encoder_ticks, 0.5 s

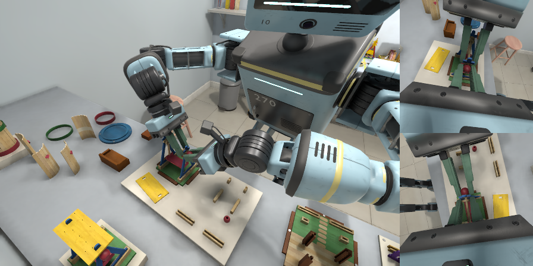R joints 121 40 -81 98 -70 75 -41, 521 -95 926, -8 50 -86, 99 14 -1, 18. L joints 125 30 -96 103 -75 31 -18, 518 -61 922, 10 -81 -58, -99 -13 0, 16. Torso joints 330. Base. Camera 784 217 1326, -57 -52 -64, -69 72 2
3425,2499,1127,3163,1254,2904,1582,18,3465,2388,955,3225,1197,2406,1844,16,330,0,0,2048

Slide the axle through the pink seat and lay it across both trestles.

3425,2499,1127,3165,1254,2903,1584,30,3465,2386,956,3222,1198,2406,1843,30,330,0,0,2048
